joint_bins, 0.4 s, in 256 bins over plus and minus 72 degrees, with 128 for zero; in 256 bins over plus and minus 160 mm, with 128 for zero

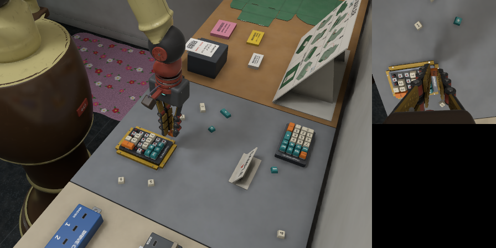R joints 5 15 43 99 1 23 -79, 502 -36 79, 1 0 -100, 96 -28 1, 15. Torso joints 290. Base. Camera 708 -622 779, -18 65 -74, 96 27 0

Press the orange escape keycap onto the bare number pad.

130 128 131 130 129 122 118 20 128 128 128 128
